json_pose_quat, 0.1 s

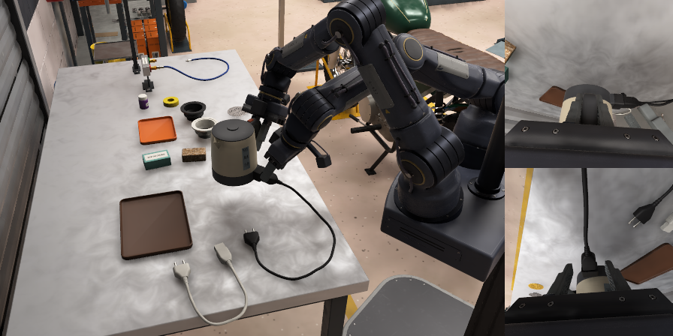R 365 371 975, 45 2 -89, -6 100 -1, 55. L 478 321 977, -4 58 -81, -100 -6 0, 20. Camera -242 1110 1661, 55 -60 -58, -74 -67 -2
{"right": {"position": [0.365, 0.371, 0.975], "rotation": [0.232, -0.029, 0.972, 0.002], "gripper": 0.055}, "left": {"position": [0.478, 0.321, 0.977], "rotation": [0.210, -0.694, 0.651, 0.224], "gripper": 0.020}}

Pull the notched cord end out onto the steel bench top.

{"right": {"position": [0.372, 0.372, 0.960], "rotation": [0.231, -0.026, 0.973, 0.000]}, "left": {"position": [0.478, 0.321, 0.979], "rotation": [0.213, -0.692, 0.650, 0.229], "gripper": 0.000}}
